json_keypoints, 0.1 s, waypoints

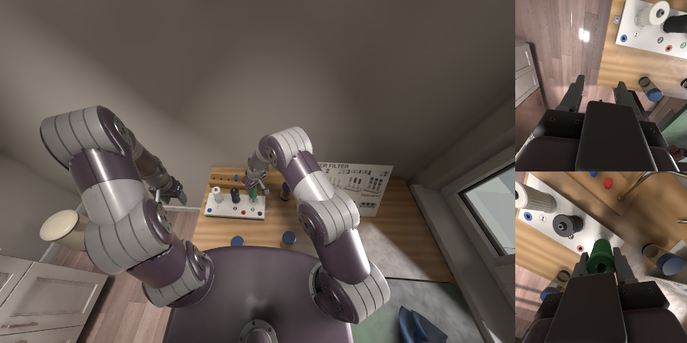R 469 61 193, 12 12 -99, 70 -71 0, 44. L 330 359 282, 1 1 -100, 0 -100 -1, 60. Base. Camera 16 7 942, 59 4 -81, 7 -100 0
{"right": {"points": [454.2, 46.9, 311.3, 446.5, 84.0, 193.0, 491.3, 38.3, 193.1]}, "left": {"points": [329.0, 358.7, 401.8, 330.1, 319.5, 281.6, 330.3, 399.3, 282.1]}, "base": [0.0, 0.0, 0.000]}

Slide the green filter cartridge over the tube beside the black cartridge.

{"right": {"points": [453.7, 46.5, 259.4, 450.0, 80.4, 141.3, 487.3, 42.0, 141.2]}, "left": {"points": [329.5, 358.4, 401.9, 330.5, 318.9, 281.8, 329.9, 398.7, 282.1]}, "base": [-0.5, 0.0, 0.000]}
